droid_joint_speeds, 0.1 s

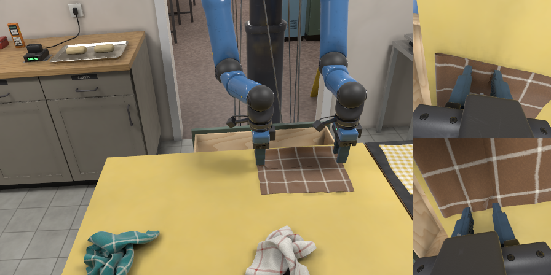R joints -14 20 84 2 -109 -73, 521 -96 837, -9 0 -100, 100 -3 -9, 33. L joints -7 20 84 1 -110 96, 530 157 836, -10 0 -100, 99 -3 -10, 33. Torso joints 681. Base. Camera 1492 -210 1547, -84 -4 -54, -1 100 -7

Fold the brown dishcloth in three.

[-0.01, 0.02, 0.20, -0.02, -0.12, 0.01, 0.61, 0.00, 0.00, 0.23, -0.01, -0.12, 0.00, 0.61, -0.001, 0.000, 0.000, 0.00]
